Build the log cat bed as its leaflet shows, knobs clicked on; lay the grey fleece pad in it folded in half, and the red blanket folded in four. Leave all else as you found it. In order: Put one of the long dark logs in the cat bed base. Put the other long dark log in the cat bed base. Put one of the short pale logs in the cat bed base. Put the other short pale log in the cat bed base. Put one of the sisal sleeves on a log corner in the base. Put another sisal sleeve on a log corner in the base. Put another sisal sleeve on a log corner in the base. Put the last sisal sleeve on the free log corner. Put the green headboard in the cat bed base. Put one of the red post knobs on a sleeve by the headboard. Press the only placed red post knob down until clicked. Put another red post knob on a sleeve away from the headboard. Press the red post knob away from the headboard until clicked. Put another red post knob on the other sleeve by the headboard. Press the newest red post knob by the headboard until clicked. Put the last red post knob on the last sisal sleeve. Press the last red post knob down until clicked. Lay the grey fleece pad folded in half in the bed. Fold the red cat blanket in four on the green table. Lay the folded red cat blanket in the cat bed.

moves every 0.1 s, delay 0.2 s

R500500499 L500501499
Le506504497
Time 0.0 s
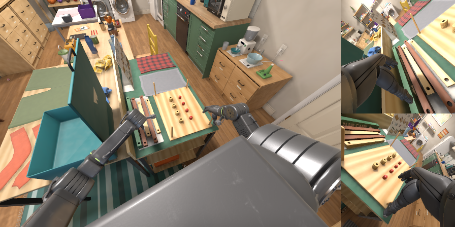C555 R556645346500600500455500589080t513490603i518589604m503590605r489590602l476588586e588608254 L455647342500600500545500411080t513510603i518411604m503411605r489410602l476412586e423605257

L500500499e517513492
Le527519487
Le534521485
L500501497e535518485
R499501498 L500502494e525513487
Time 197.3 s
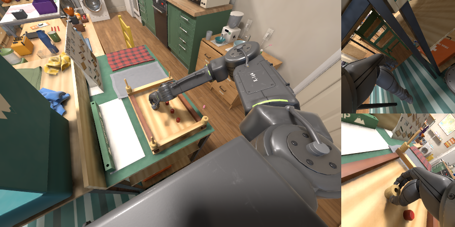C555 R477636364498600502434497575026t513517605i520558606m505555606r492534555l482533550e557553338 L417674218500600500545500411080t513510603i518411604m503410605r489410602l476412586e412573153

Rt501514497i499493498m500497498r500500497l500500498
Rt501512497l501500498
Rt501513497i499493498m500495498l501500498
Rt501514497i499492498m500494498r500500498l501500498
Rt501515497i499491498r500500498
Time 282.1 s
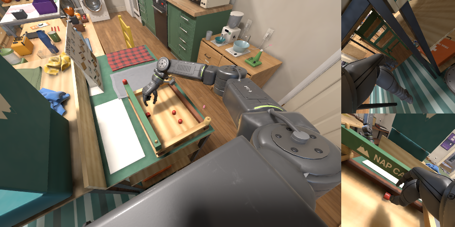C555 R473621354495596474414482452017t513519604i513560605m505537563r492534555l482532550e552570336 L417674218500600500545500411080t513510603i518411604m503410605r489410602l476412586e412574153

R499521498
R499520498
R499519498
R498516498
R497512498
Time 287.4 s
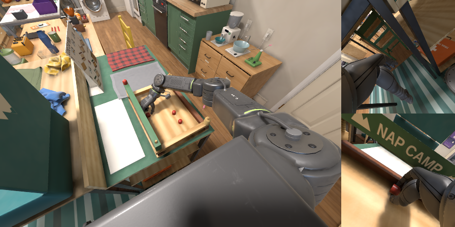C555 R468641351495596474414482452016t513519604i512559605m505537563r492534555l482532550e542580332 L417675218500600500545500411080t513510603i518411604m503410605r489410602l476412586e413574153

Rt500499500i500498500
Rt500504499i501495499m500500499
Rt501509498i502491498m500500497r500500498l501501498
Rt501511497i502490497
Rt501512497i501490497m500500497r500500497l501500498
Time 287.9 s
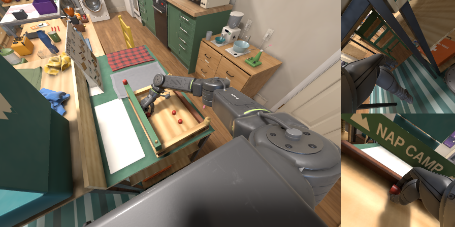C555 R468641351495596473414483452012t513522604i513555606m505537563r492534555l482532550e542580332 L417675218500600500545500411080t513510603i518411604m503410605r489410602l476412586e413574153

Rm500500497l500500498
Rr500500498l500500498
Rm500500497r500500498l500500498
hold
Rm500500497r500500498l500500498
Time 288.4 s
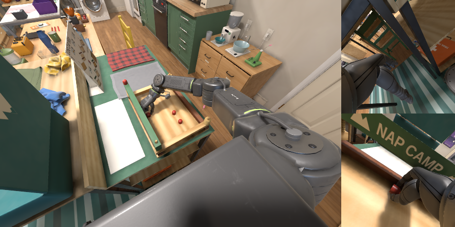C555 R468641351495596473414483452010t513523604i513554605m505537558r492534552l482533546e542580332 L417675218500600500545500411080t513510603i518411604m503410605r489410602l476412586e413574153

hold
Rm500500498r500500498l500501498
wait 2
R501499500m500501499r500501499l500501499
R502497500
R502495500
R502495501
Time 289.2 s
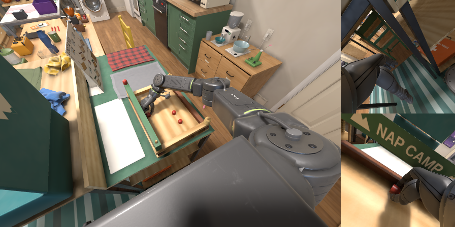C555 R468641351495596473414483452010t513523604i513554605m505537553r492534548l482534543e542580332 L417675218500600500545500411080t513510603i518411604m503410605r489410602l476412586e413574153

R502495501r500501499
R503495501
R503495501
R504495501
R505494502
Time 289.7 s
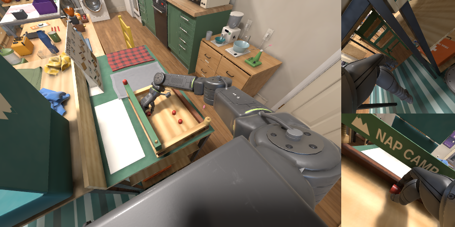C555 R468638351495596473414483452010t513523604i513554605m505538553r492535547l482535543e543579333 L417675218500600500545500411080t513510603i518411604m503410605r489410602l476412586e413574153

R508493503
R509492504
R510492504
R510491505
R510491505
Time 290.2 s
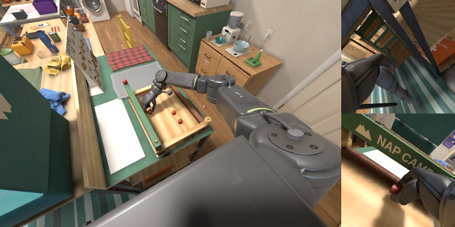C555 R471635353495596474414483452010t513523604i513554605m505538553r492535547l482535543e546577333 L417675218500600500545500411080t513510603i518411604m503410605r489410602l476412586e413574153

R510491506
R510492506
R509493506
R508494506501501500500
R506494505504501501500
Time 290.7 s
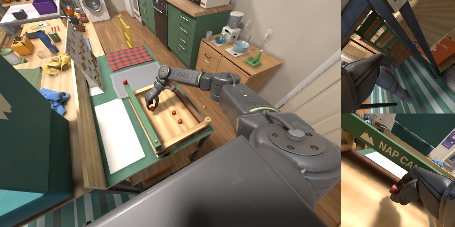C555 R475631355495596474414483452010t513523604i513554605m505538553r492535547l482535543e549575334 L417675218500600500545500411080t513510603i518411604m503410605r489410602l476412586e413574153

R505495504506502501500
R505495504509503501500
R506495506510504501500
R507494507513504502500
R507493509514504502500e523486500
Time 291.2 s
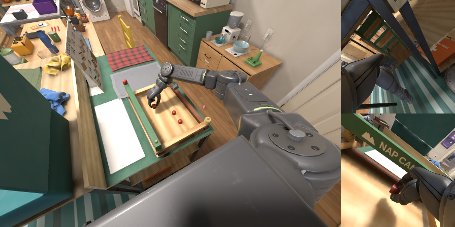C555 R477629357494598481413486454010t513523604i513554605m505538553r492535547l482535543e553573334 L417675218500600500545500411080t513510603i518411604m503410605r489410602l476412586e413574153

R508492511517505502500
R508492512518506502500
R508491513519506502500
R508491513519506502500
R508491513520506503500
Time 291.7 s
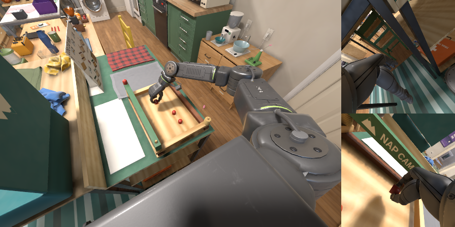C555 R480625363491600505409494458010t513523604i513554605m505538553r492535547l482535543e563569334 L417675218500600500545500411080t513510603i518411604m503410605r489410602l476412586e412574153

R508492513520506503500
R508492513520506503500
R508492514520506502500
R508492513520506502500
R507491513520506502500
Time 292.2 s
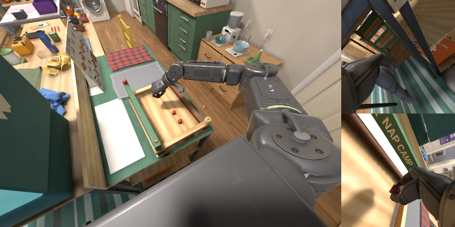C555 R483621370490594534406503466010t513523604i513554605m505538553r492535547l482535543e572565332 L417675218500600500545500411080t513510603i518411604m503410605r489410602l476412586e412574153

R507492513519506503500
R507492514520506503500
R508493514520506502500e510499495
R508492514520506502500
R508493514520506502500
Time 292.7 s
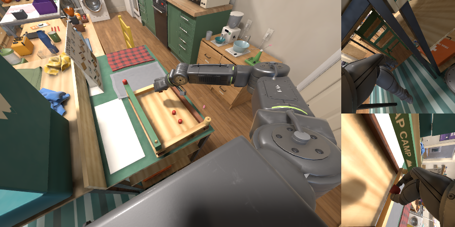C555 R486617377492580560403508476010t513523604i513554605m505538553r492535547l482535543e577563330 L417675218500600500545500411080t513510603i518411604m503410605r489410602l476412586e412574153

R507493514520506502500
R507493514520506502500
R507493514521506502500
R507493514521506503500
R507493514520506503500
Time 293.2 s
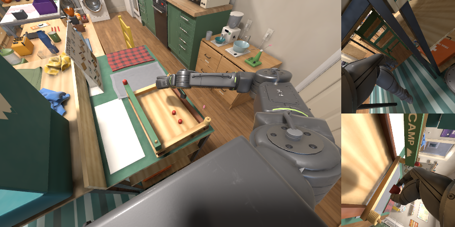C555 R490613384497559581401511488010t513523604i513554605m505538553r492535547l482535543e581567327 L417675218500600500545500411080t513510603i518411604m503410605r489410602l476412586e412574153

R506495513518506502500
R506496513517505502500
R505498511515505501500
R505499511513504501500
R505500515509503501500
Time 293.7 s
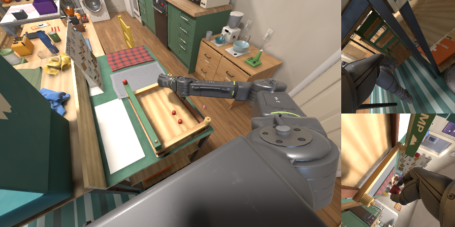C555 R492610390502536593400510499010t513523604i513554605m505538553r492535547l482535543e581574323 L417675218500600500545500411080t513510603i518411604m503410605r489410602l476412586e412574153

R506500519
R508500524
R508502526501500500500
R508503527
R507504527
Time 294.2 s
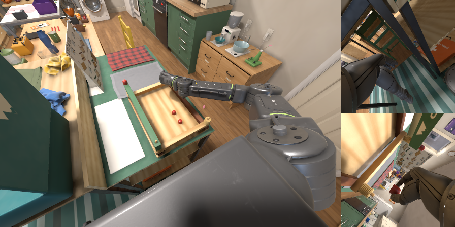C555 R495609398505526596400509503010t513523604i513554605m505538553r492535547l482535543e580578322 L417675218500600500545500411080t513510603i518411604m503410605r489410602l476412586e412574153

R507504527
R507505526
R507504525
R506504522
R505503517
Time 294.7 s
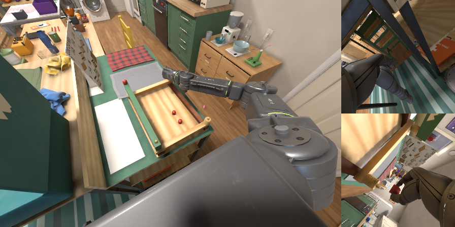C555 R498611410505526596400509503010t513523604i513554605m505538553r492535547l482535543e577578324 L417675218500600500545500411080t513510603i518411604m503410605r489410602l476412586e412574153

R504502511
R502501506
hold
hold
hold
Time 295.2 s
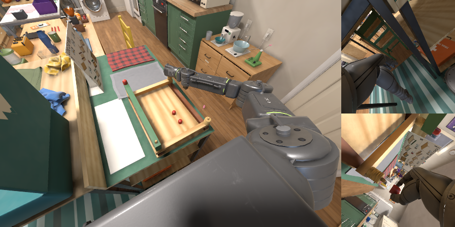C555 R500612416505526596400509503010t513523604i513554605m505538553r492535547l482535543e574578326 L417675218500600500545500411080t513510603i518411604m503410605r489410602l476412586e412574153

R500503498
R500504498
R499505497
R499505498
R499505498
R500505498
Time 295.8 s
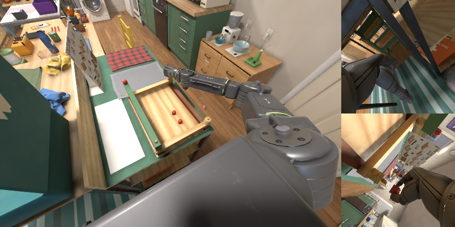C555 R499613416505526596400509503010t513523604i513554605m505538553r492535547l482535543e573579326 L417675218500600500545500411080t513510603i518411604m503410605r489410602l476412586e412574153

R500505498
R500505498
R500505499
R500505499
R500505499
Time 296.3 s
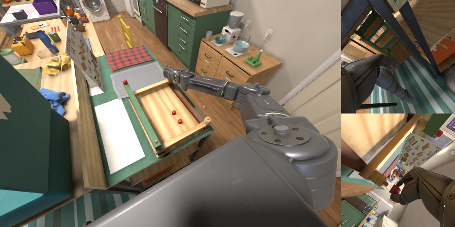C555 R499615415505526596400509503010t513523604i513554605m505538553r492535547l482535543e573580325 L417675218500600500545500411080t513510603i518411604m503410605r489410602l476412586e412574153

R501505499
R501505499
R501504499
hold
R500502500
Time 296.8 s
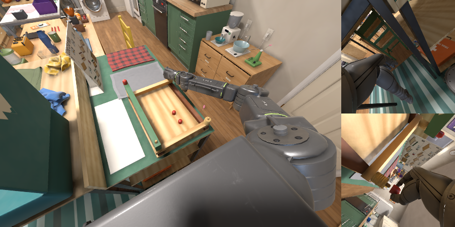C555 R499617415505526596400509503010t513523604i513554605m505538553r492535547l482535543e572582324 L417675218500600500545500411080t513510603i518411604m503410605r489410602l476412586e412574153

hold
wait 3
R501501499
R501502499
hold
R501503499
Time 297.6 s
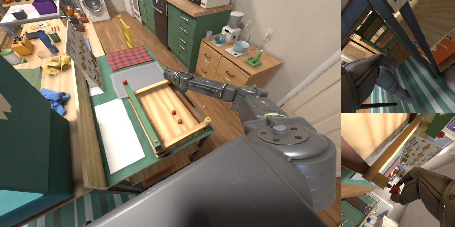C555 R499617415505526596400509503010t513523604i513554605m505538553r492535547l482535543e572582324 L417675218500600500545500411080t513510603i518411604m503410605r489410602l476412586e412574153

hold
R500503499
R500503499
R500504499
hold
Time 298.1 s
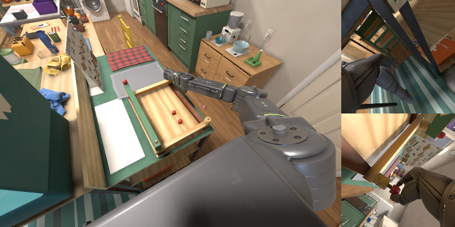C555 R499618415505526596400509503010t513523604i513554605m505538553r492535547l482535543e572583324 L417675218500600500545500411080t513510603i518411604m503410605r489410602l476412586e412574153

R501503500
R501503500
R501503499
R500503499
R500503499
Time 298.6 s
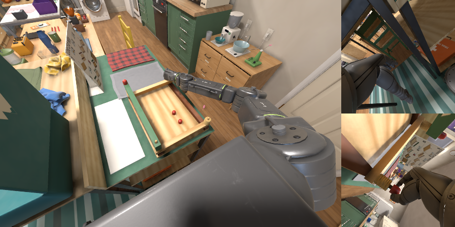C555 R499619415505526596400509503010t513523604i513554605m505538553r492535547l482535543e571584324 L417675218500600500545500411080t513510603i518411604m503410605r489410602l476412586e412574153

R500503500
R501503500
R501503500
R501503499
hold
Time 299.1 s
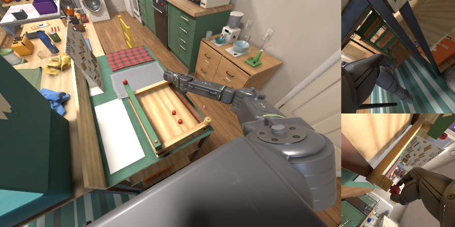C555 R499620415505526596400509503010t513523604i513554605m505538553r492535547l482535543e571585324 L417675218500600500545500411080t513510603i518411604m503410605r489410602l476412586e412574153

hold
hold
hold
Rt501508498i501493498
Rt500503499i500497499
Rt500499500i500501500
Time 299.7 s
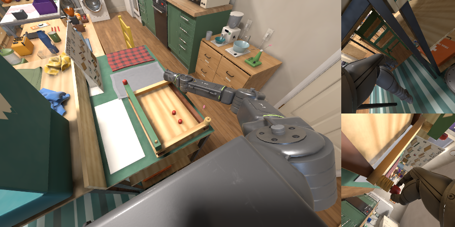C555 R499620415505526596400509503010t512523604i513554605m505538553r492535547l482535543e571585323 L417675218500600500545500411080t513510603i518411604m503410605r489410602l476412586e412574153

Rt500499500i500501500
Rt500498500i500502500
Rt500498500i500502500
Rt500494500i500506500m500500501r500500501l500500501
Rt500492500i500508500m500499505r500498503l501498502
Ri500507500m500498506r500499505l500499504
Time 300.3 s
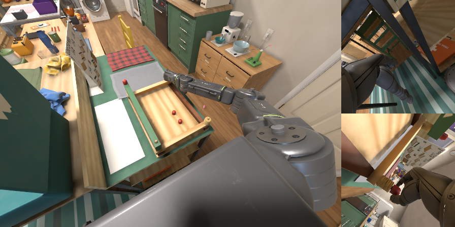C555 R499620415505526596400509503015t512520604i512558605m505538553r492535547l482535543e571585323 L417675218500600500545500411080t513510603i518411604m503410605r489410602l476412586e412574153

Rt501496500m500499506l500499503
Rm500500505r500500502
Rr500500502l500500503
hold
hold
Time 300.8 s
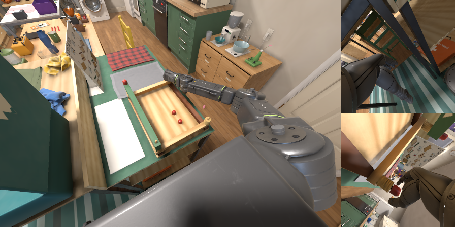C555 R499620415505526596400509503025t513513604i512565605m505536561r492534552l482533547e571585323 L417675218500600500545500411080t513510603i518411604m503410605r489410602l476412586e412574153

Rr500500502
Rl501500501
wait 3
R501497499
R501492499
R501487500
R500483500
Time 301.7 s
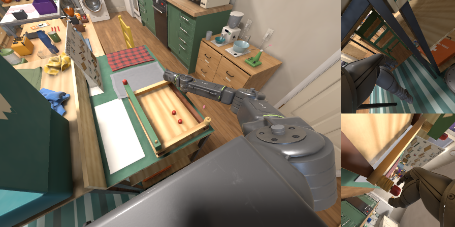C555 R499620415505526596400509503026t513513604i512566605m505536562r492534555l482533550e571585323 L417675218500600500545500411080t513510603i518411604m503410605r489410602l476412586e412574153

R500482500
R501482500
R501487499498501502500
R501492500496503504500
R500496500494505507500
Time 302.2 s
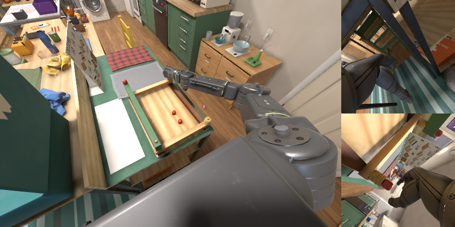C555 R499613415505526596400509503026t513513604i512566605m505536562r492534555l482533550e573580325 L417675218500600500545500411080t513510603i518411604m503410605r489410602l476412586e412574153

R499497500492506509500
R499498500490507511500
R500498500489508512500e500489505
R501498500488508512500
R501497500488509513500
